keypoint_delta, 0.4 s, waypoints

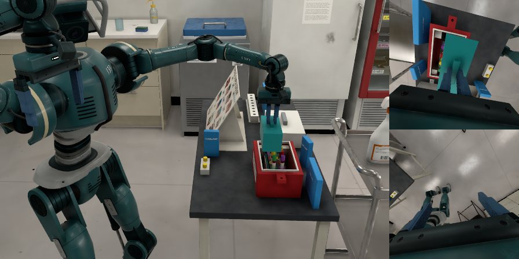R -283 309 701, 0 100 0, -50 0 -87, 110. L 265 612 1243, -1 100 0, -100 -1 9, 13. Base. Camera 880, -1 46 89, 100 2 0

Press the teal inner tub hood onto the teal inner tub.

R500500500 L531531517516499499490499502 B500500500
